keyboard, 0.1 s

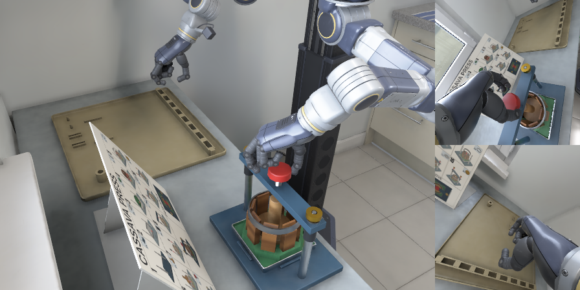R -136 521 1017, 0 100 0, -92 0 -39, 20, tips 16 23 106, 17 71 108, 6 43 74, -10 41 66, -21 39 60. L 112 495 603, 0 100 0, 96 0 -28, 57, tips 23 -9 125, 24 -82 125, 6 -81 125, -10 -40 66, -21 -39 60. Base. Camera 725, 0 59 81, 100 1 0

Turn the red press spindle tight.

R> s1 L> a13 s6 q4 x2 thumb -1 0 0
